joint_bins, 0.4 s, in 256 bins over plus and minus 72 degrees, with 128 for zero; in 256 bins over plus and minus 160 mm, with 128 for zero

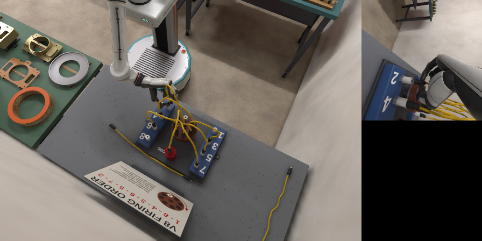R joints -27 52 77 -85 -74 17, 618 524 117, 39 68 -63, -85 53 4, 1, tips 23 50 154, 28 80 156, 9 64 89, -14 61 79, -31 60 72. Torso joints 564. Base. Camera 1016 802 1129, -32 -18 -93, -47 88 -1

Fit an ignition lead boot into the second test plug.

133 133 134 155 112 109 0 128 128 128 128 128 128 128 128 128 128 128 128 128 128 128 128 128 128 128
